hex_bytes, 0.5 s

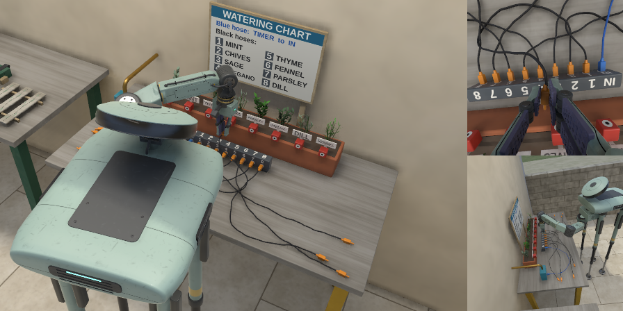R 36 1169 1421, 1 100 -1, -85 1 53, 13. Base. Camera 1320, 4 67 74, 100 -6 0

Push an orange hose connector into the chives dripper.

6058DE8AF80280469CFFA800800800
